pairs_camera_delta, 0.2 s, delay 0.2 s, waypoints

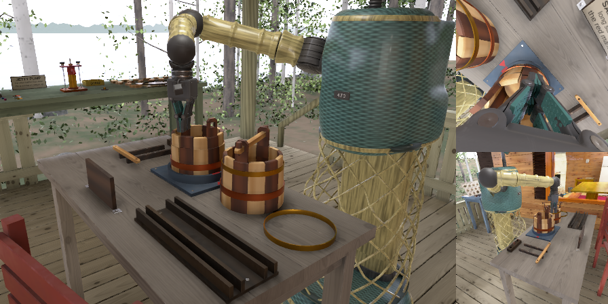R -139 -83 1152, -1 95 32, -94 -12 32, 0. Base. Camera 1271, 1 -95 -32

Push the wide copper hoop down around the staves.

position x=+0 y=+9 z=+4 rotation rx=-0.3 ry=-0.1 rz=+0.1 | base forward=+0 left=+0 turn_left=+0.0
